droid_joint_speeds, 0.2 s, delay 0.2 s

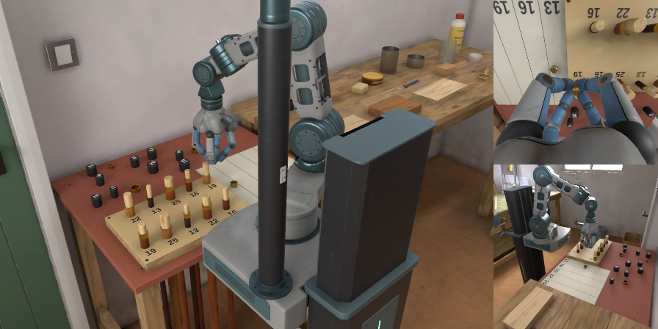R joints 68 -90 4 123 0 52 -22, 408 -40 138, 1 0 -100, 72 69 1, 14, tips 0 -16 156, 16 0 156, 0 17 157, -17 0 157. Torso joints 573. Base. Camera -580 645 827, 66 -54 -51, -64 -77 -2

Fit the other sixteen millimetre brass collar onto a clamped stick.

[0.36, -0.84, -0.13, 0.24, 0.00, -0.12, 0.48, 1.00, 0.000, 0.000, 0.000, 0.000, 0.000, 0.000, 0.000, 0.000, 0.000, 0.000, 0.000, 0.000, 0.003, 0.000, 0.000, 0.00]
